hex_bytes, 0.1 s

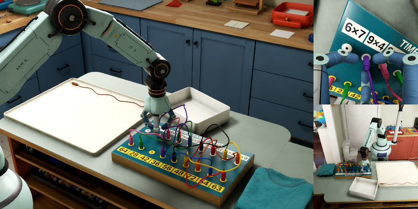R -13 814 1258, 0 100 1, 83 1 -56, 30, tips 0 -23 132, 20 11 133, -20 11 133. Base. Camera 1669, -1 49 87, 100 2 0

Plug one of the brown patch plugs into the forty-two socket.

8017FE783800800800CAE800800800800800800800800800800800800
